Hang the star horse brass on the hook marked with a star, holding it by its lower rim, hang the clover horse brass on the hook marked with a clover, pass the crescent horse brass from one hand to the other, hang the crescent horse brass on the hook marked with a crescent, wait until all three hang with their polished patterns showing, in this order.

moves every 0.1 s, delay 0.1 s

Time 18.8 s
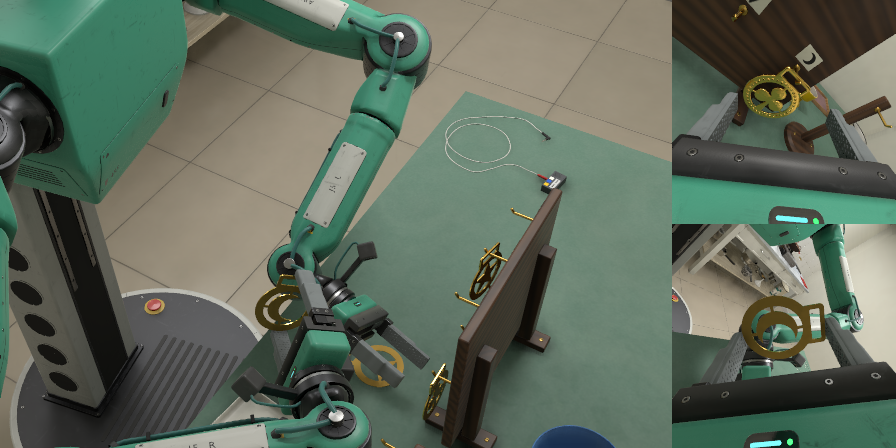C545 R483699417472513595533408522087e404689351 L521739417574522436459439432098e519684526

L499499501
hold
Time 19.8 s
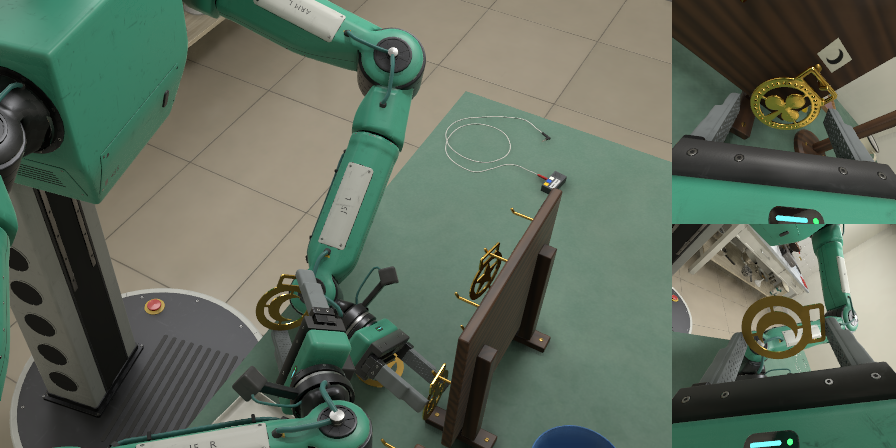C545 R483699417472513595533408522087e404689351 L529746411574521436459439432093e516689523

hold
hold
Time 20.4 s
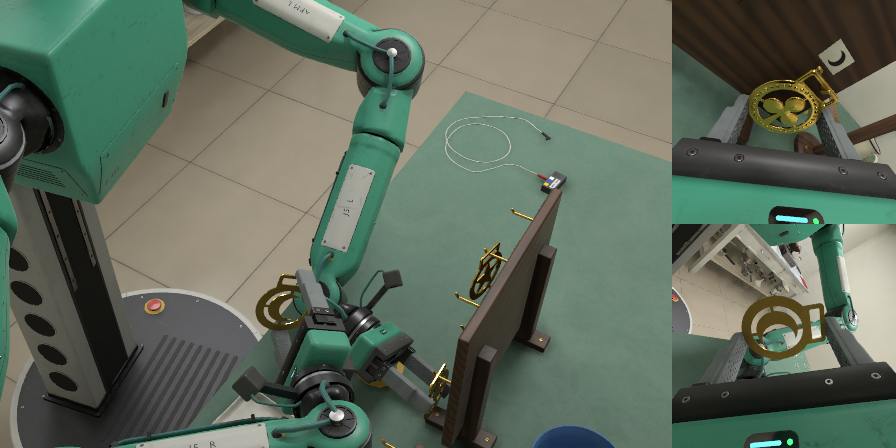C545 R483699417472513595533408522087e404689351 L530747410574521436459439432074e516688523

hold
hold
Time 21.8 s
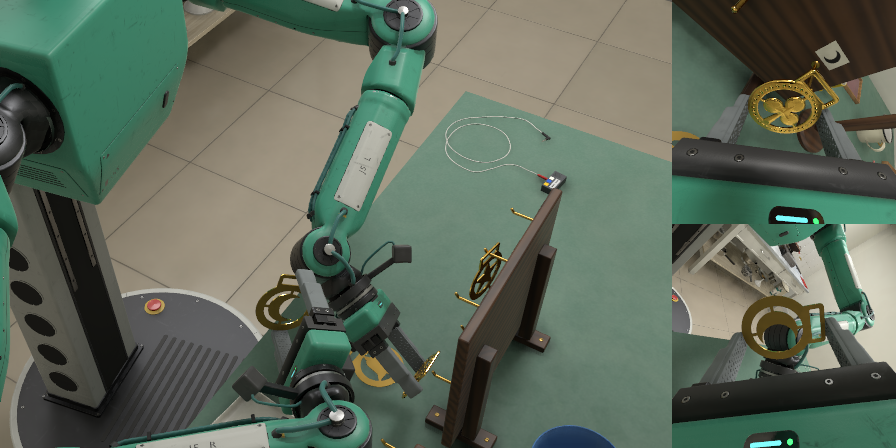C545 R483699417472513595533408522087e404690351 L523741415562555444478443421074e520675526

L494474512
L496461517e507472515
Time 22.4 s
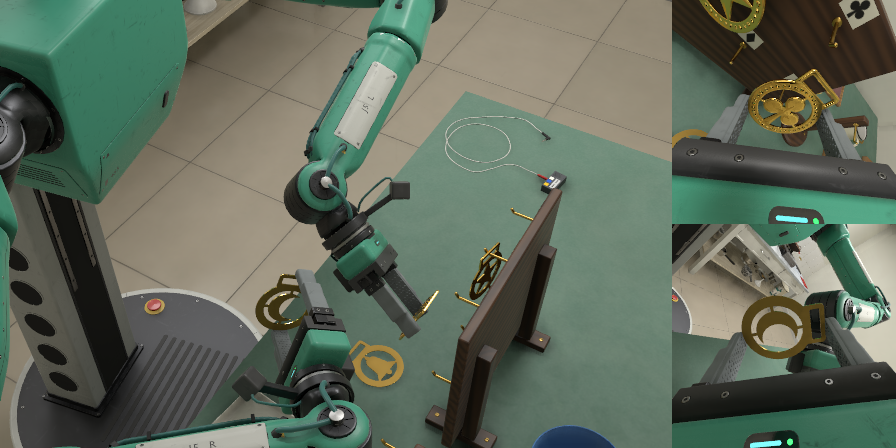C545 R483699417472513595533408522087e404689351 L523718424561555444478443420074e524660536

L508472506500500500500
L504486503
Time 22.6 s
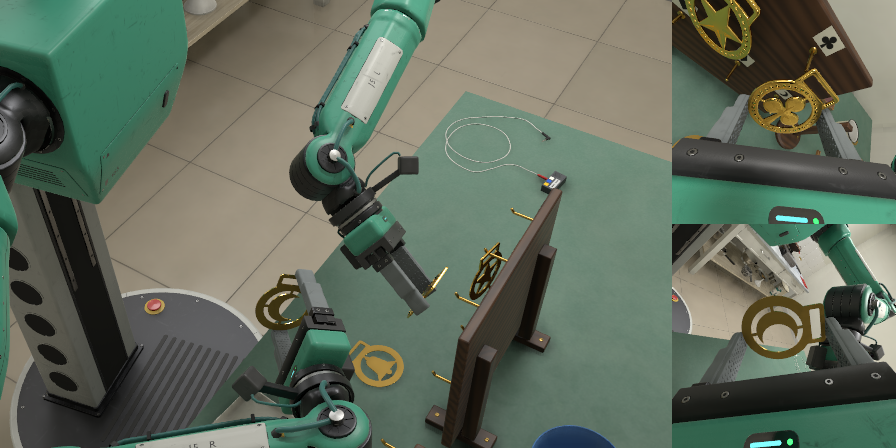C545 R483699417472513595533408522087e404689351 L525711425561556444478444420074e525655539

hold
L500499501
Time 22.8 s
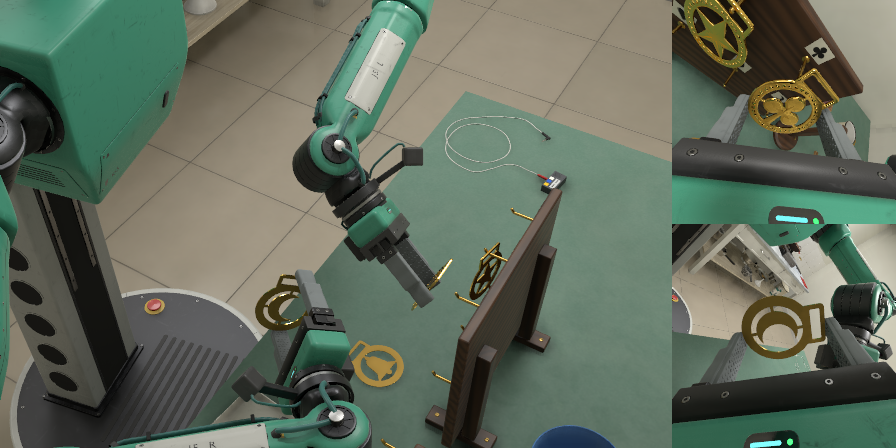C545 R483699417472513595533408522087e404689351 L526708426561556444478444420074e525652541

hold
L500500501
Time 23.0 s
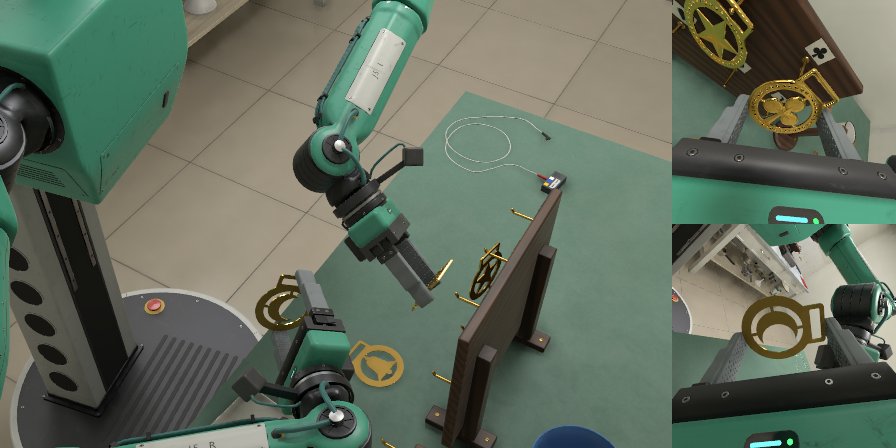C545 R483699417472513595533408522087e404689351 L526708425561556444478444420074e525652541

L503506499
L507512497499499501500
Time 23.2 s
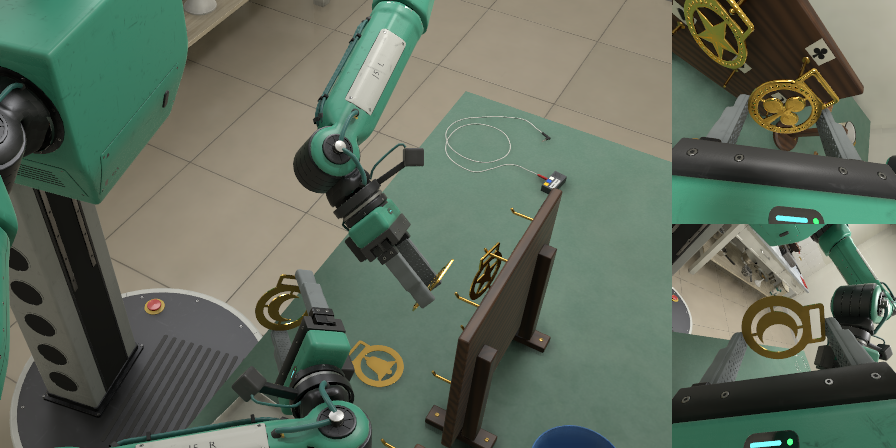C545 R483699417472513595533408522087e404689351 L526709425561556444478444420074e525653541

L509514496e500509496
L509513496
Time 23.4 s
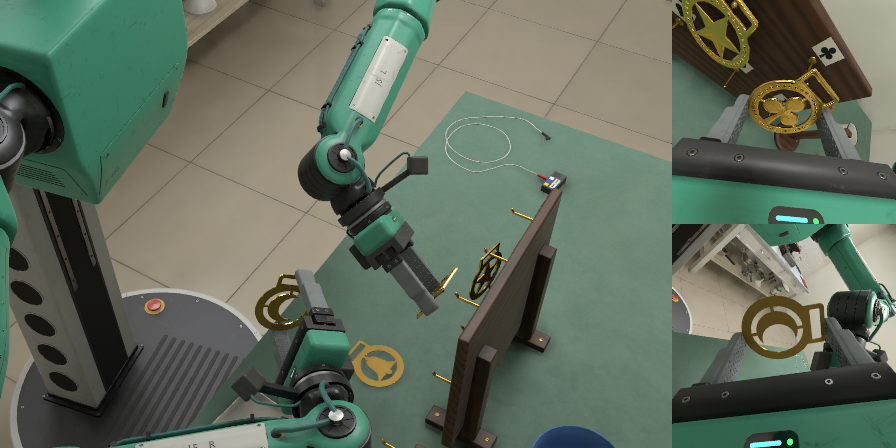C545 R482699417472513595533408522087e404689351 L528712424561556444480443420074e525655540

L507510497499500499500
L506508498498500498500
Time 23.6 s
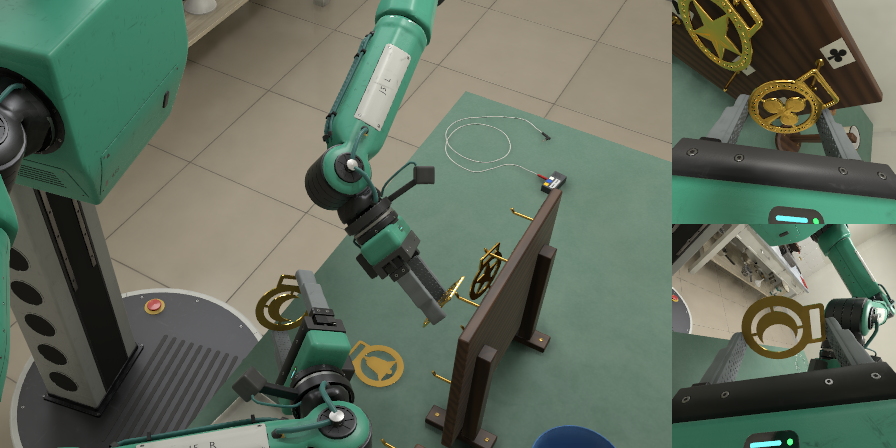C545 R483699417472513595533408522087e404690351 L530715423561556444480443421074e525656539

L505504498497500496500
L506503498495500492500
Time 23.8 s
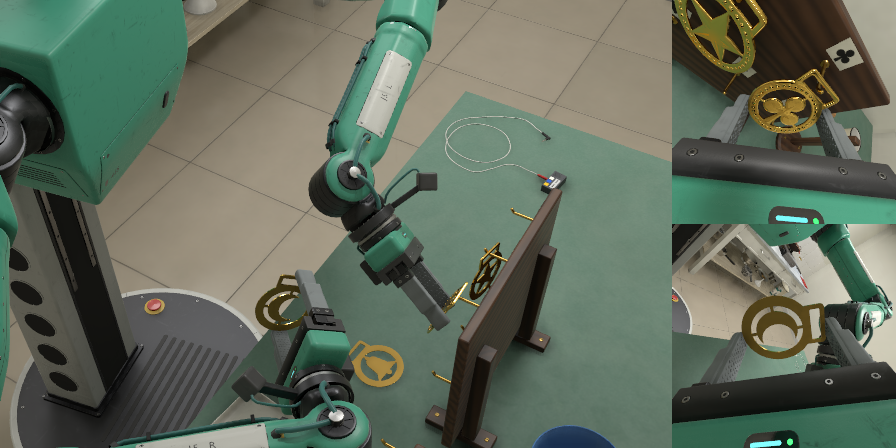C545 R483699417472513595533408522087e404690351 L531717422562554443479442421074e525658539

L508502497492500486500
L509502496489500482500
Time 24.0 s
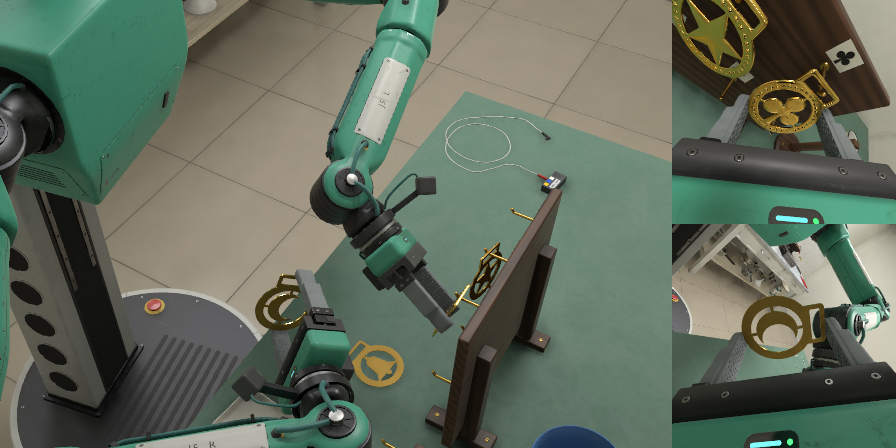C545 R482699417472513595533408522087e404690351 L533717421566547441475440424074e525660538

L508500496489500482500
L505500498491500485500
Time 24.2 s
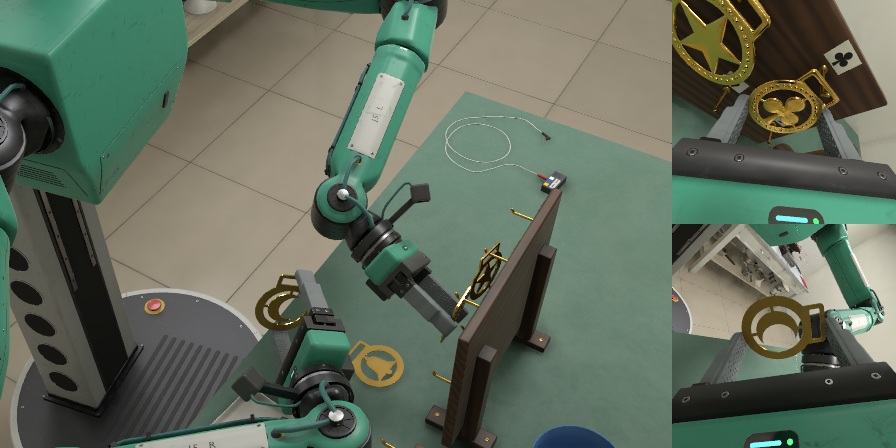C545 R483699417472513595533408522087e404690351 L535718420571533438466438429074e525665538

L502500499495500491500
L500500501498500497510
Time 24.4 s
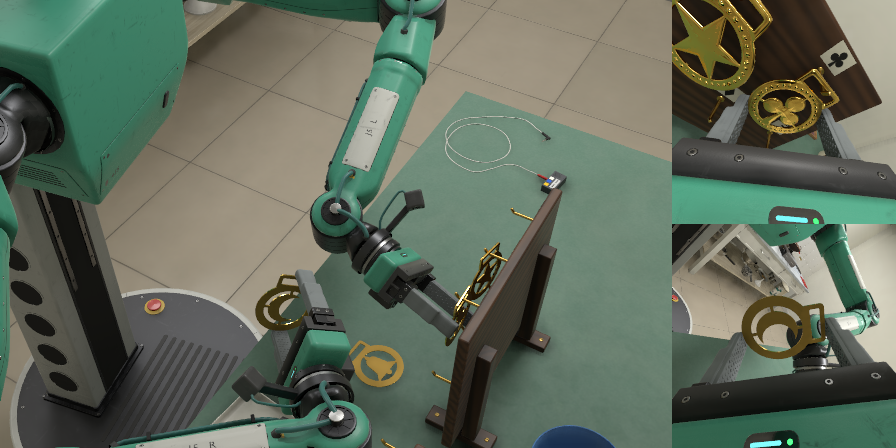C545 R483699417472513595533408522087e404690351 L536718419574521436460437433074e524669537

L499501502500500500508
hold
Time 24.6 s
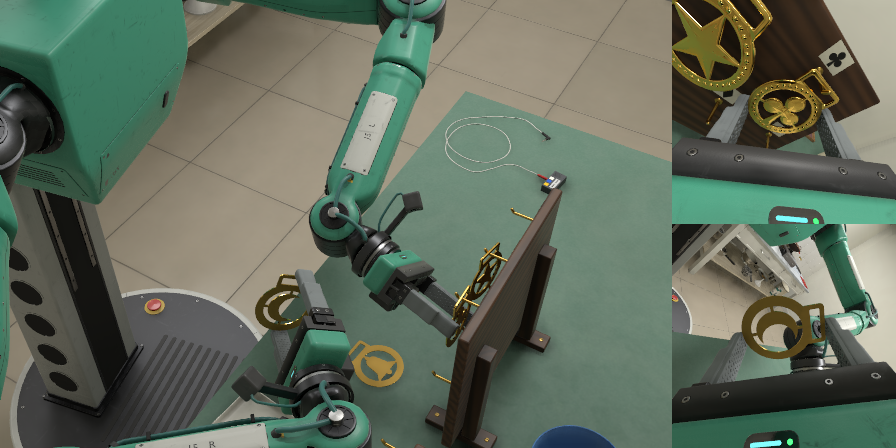C545 R482699417472513595533408522087e404690351 L536718419574520436459437434083e524671537

hold
L500498501
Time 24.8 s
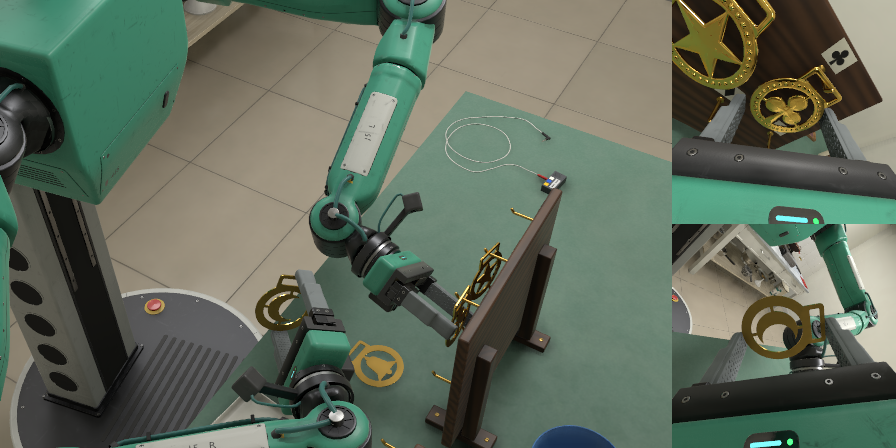C545 R483699417472513595533408522087e404690351 L536718419574520436459438433082e524671537

hold
hold
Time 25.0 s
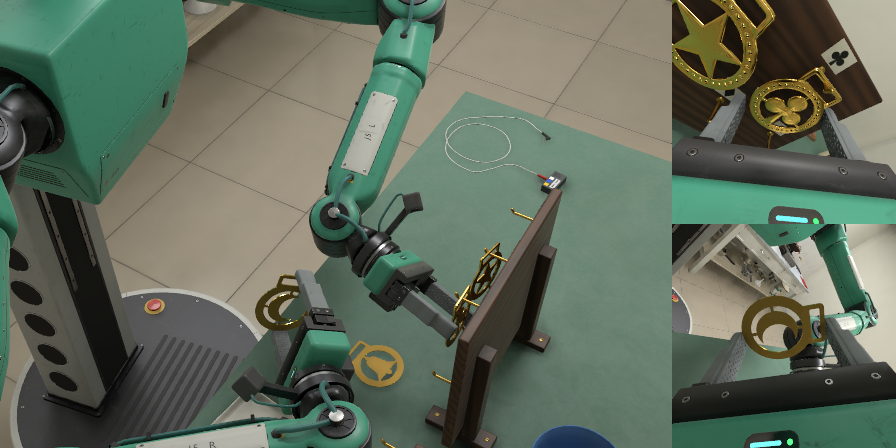C545 R483699417472513595533408522087e404690351 L536718419574521436459438433082e524671537

hold
hold
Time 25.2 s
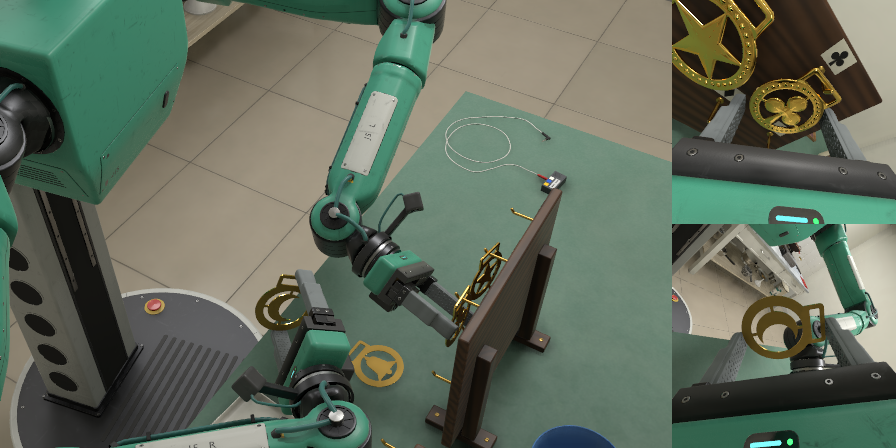C545 R483699417472513595533408522087e404690351 L536718419574521436459438433082e524671537

hold
L499498502
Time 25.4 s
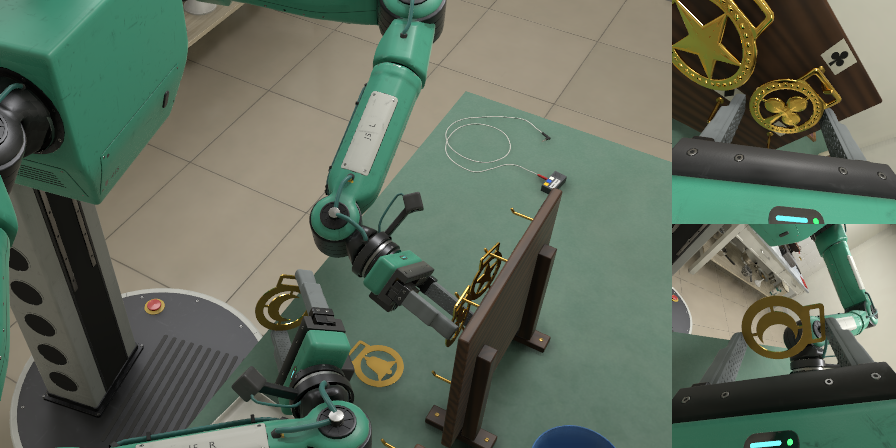C545 R483699417472513595533408522087e404690351 L536718419574521436460438433082e524671537

hold
hold
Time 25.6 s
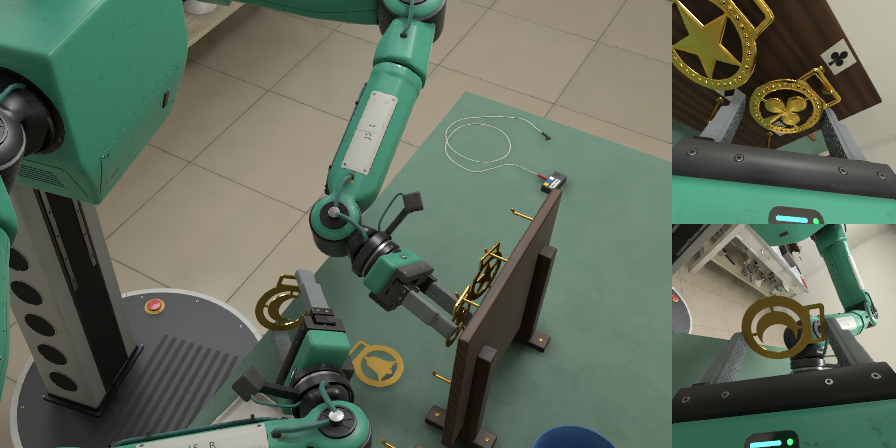C545 R483699417472513595533408522087e404690351 L536718419574521436459438433082e524671537

L499499501
hold
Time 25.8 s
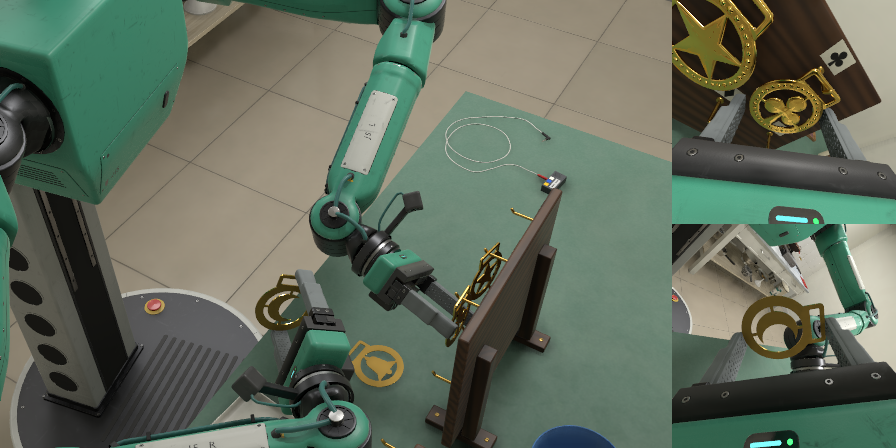C545 R483699417472513595533408522087e404690351 L536718419574521436460438433082e524671537

L498499502
L494497506e500497500
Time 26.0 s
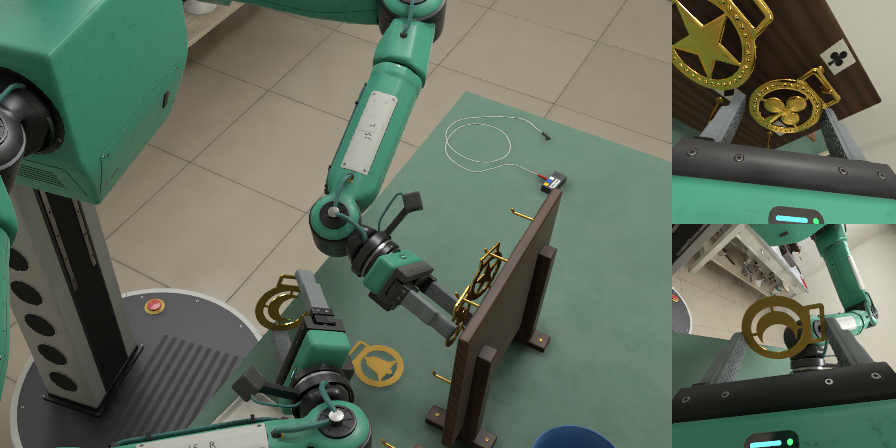C545 R483699417472513595533408522087e404690351 L536718419574521436460438433082e524671537

L488496511e501496503
L483494515e502495506
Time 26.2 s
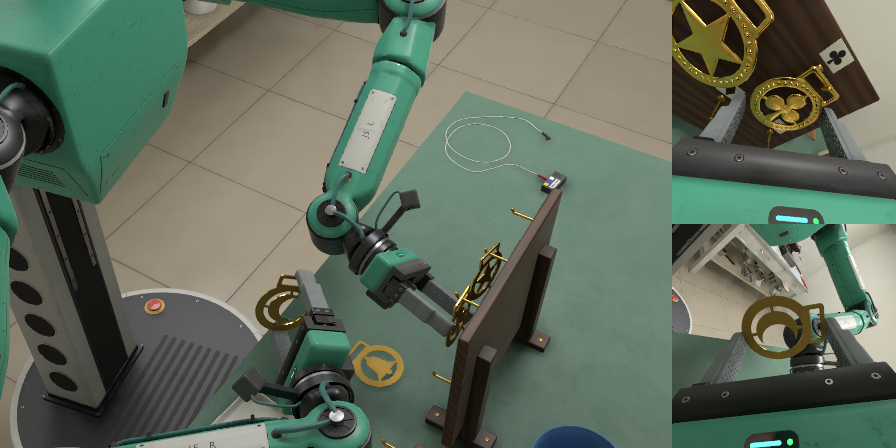C545 R483699417472513595533408522087e404689351 L535717421574521436460438433082e524670537

L478494518500501501500
L466491520497507502500
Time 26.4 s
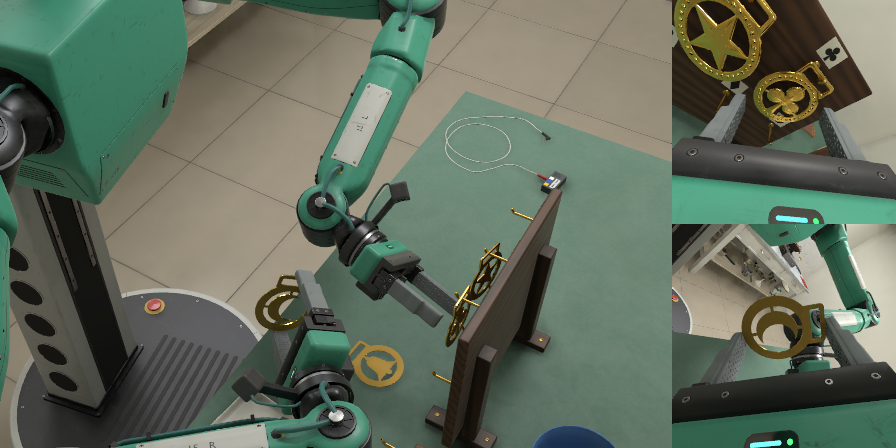C545 R483699417472513595533408522087e404690351 L531716424574521436459437433082e525669538

L453489521493514504500
L443488520490521505500e505502531
